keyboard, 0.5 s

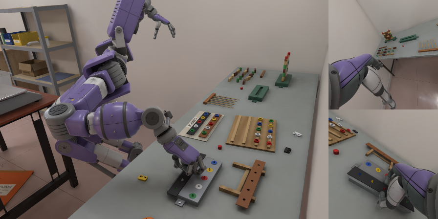R 47 526 615, 3 100 5, 85 0 -53, 16, tips 17 25 107, 18 67 108, 6 45 63, -10 43 55. L -15 232 1539, 0 100 0, -99 0 -13, 96, tips 15 12 123, 21 -106 124, 4 -106 125, -13 -107 122. Camera 541, -3 43 90, 100 6 0

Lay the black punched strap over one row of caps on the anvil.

R> d2 s1 x15
